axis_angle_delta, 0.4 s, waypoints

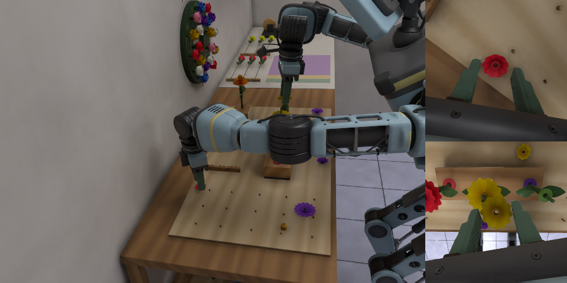R 447 -19 1023, 12 2 -99, 23 -97 0, 41. L 680 211 840, 0 0 -100, -50 86 0, 41. Base. Camera 332 1062 1545, 28 -80 -53, -96 -26 -10

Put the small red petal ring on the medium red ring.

right position: 0.9 1.8 -0.8; gripper: 4.0
left position: 0.0 -0.1 -1.4; rotation: 0.09 -0.79 -0.61 0.1
base: 0.0 0.0 0.0
